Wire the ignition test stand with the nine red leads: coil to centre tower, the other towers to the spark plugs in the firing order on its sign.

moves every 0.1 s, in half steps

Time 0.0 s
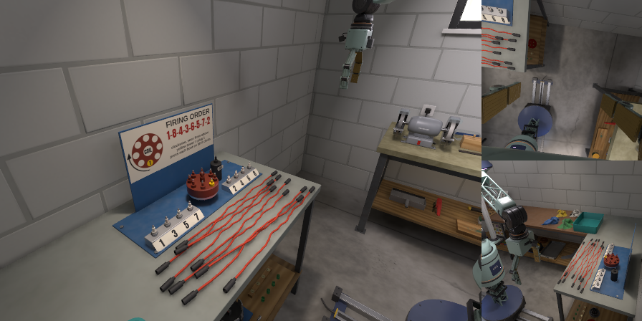C527 R631557560500600500558500582176e695434469

hold
B503500500
B512500500
B525500500
B537500500
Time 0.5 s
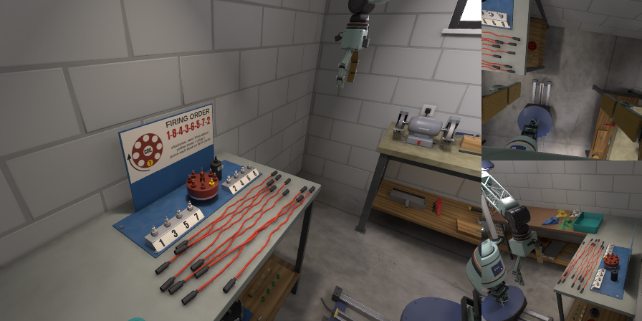C527 R627557563499600500558500582176e691433472

B546500500
B553500500
B558500500
B560500500
B559500500
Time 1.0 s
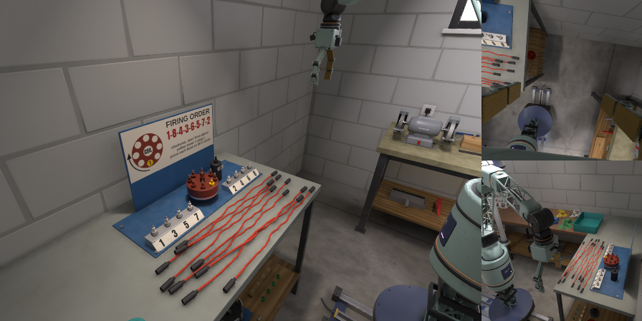C527 R600557582500600500558500582176e667433489

B556500500
B550500500
B542500500
B532500500
B521500500
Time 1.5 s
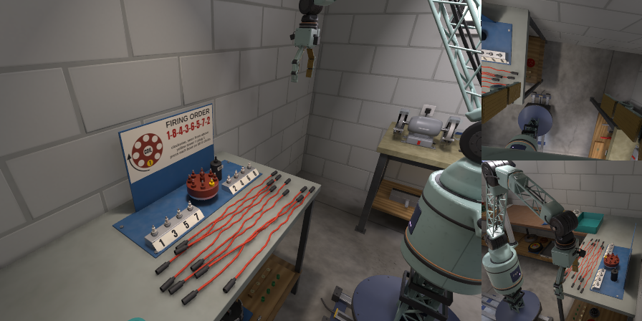C527 R581557596500600500558500582176e646434504

hold
hold
hold
hold
hold
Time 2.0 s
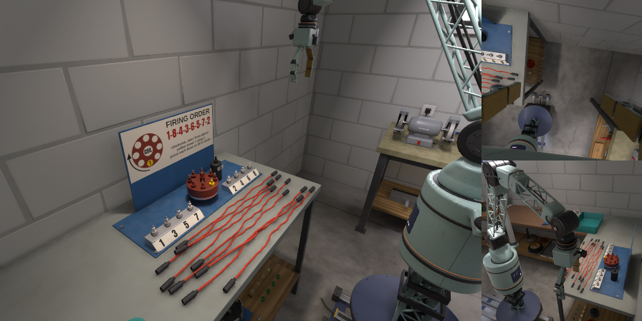C527 R580557596500600500558500582176e644434505

hold
R486510478497498499460
R473522453494496499460
R461532435491496501460
R456534424488498503460
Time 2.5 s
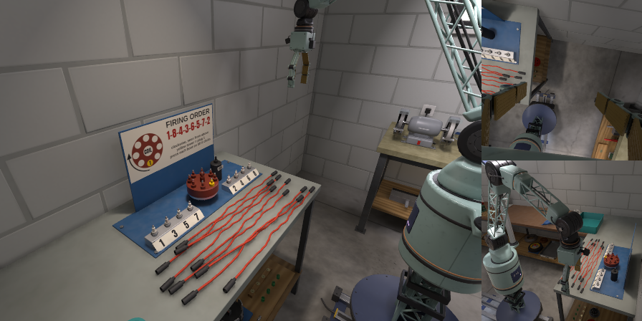C527 R574562585500600495556504583149e642434503

R452540414482506509460
R447544406477512512460
R447546406470520517460
R445546402468526520460
R446546404465530520460
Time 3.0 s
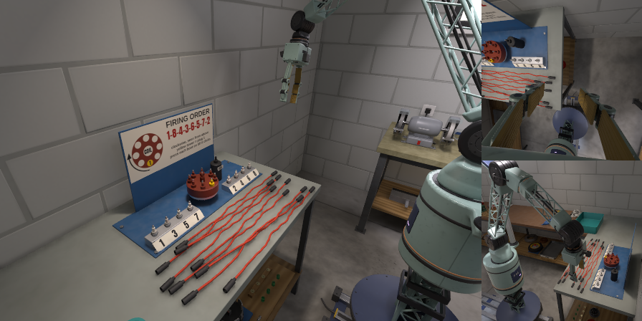C527 R561573562488597477565525572084e638435502

R447544401464530518460
R443546403463530516460
R445544402464532514472
R443546403464532511500
R443546403465532508500
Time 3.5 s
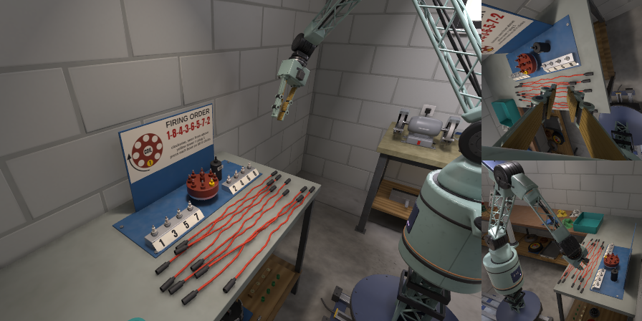C527 R544587533466582455578552535027e632439505

R445544402464532506500
R445544402464532504500
R443546403468532502500
R444544401468532499500
R444544401470530498500
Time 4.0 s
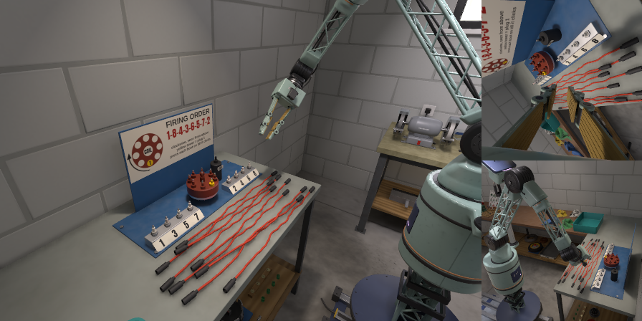C527 R529599506451568445583556495027e621445505

R442544402472530497500
R442546402474530493500
R442544402476528492500
R442544402479526492500
R442544402482526490500
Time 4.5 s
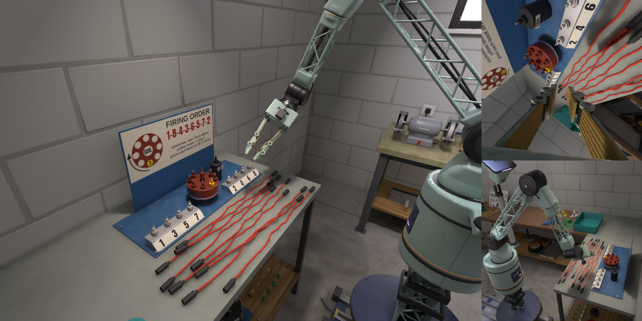C527 R513612479442560445581544462027e604453499

R444544401484526489500
R441544400485524491500
R441546400487522491500
R441546400489522490500
R442544402490522492500
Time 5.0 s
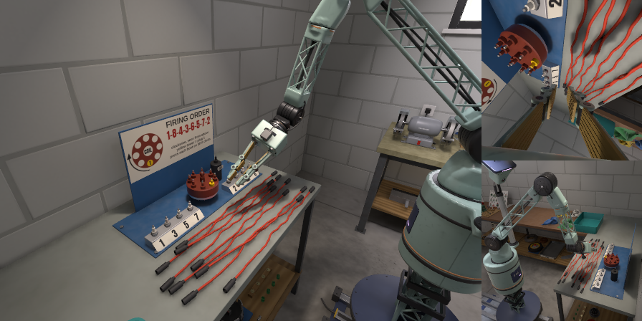C527 R497624452437560450575530441027e586461482

R442544402492522491500
R441544400493522493500
R444542401494518494500
R448540407495512496500
R452536417496508498500
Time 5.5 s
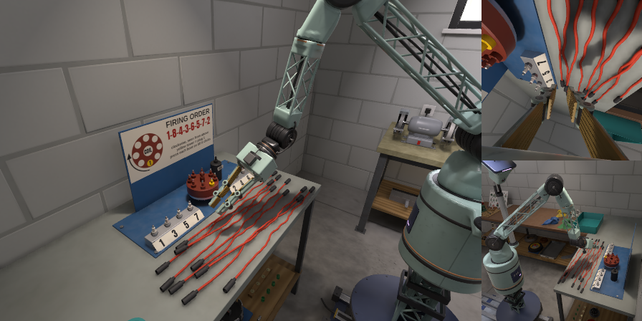C527 R482636426435561455568520429027e570470459

R457532428
R461530435501500502500
R467524445499498503500
R474518455499496503500
R484510475
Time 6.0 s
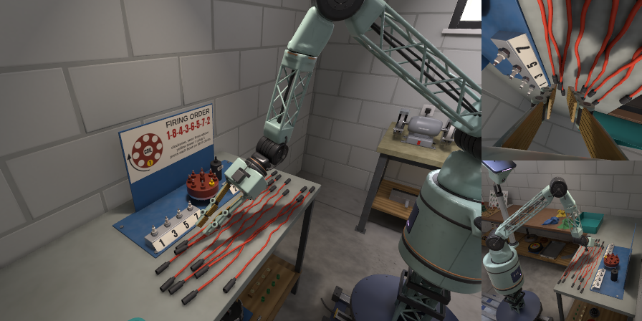C527 R474643411435561454569521430027e562478446

hold
hold
hold
R499504498505500511500
R501508497510500522500
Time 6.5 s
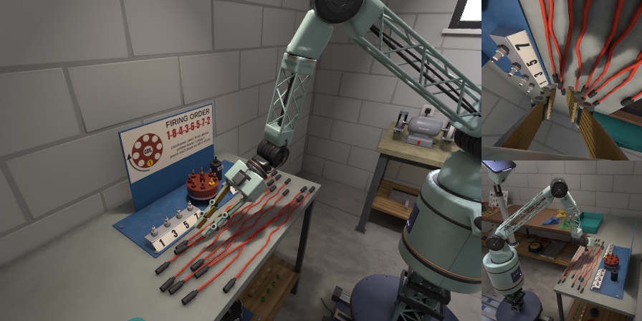C527 R474643410432558456567526431027e561479445

R502512496514502526500
R503512498517502527500
R503508498512502516500
R500504500504502507500
hold
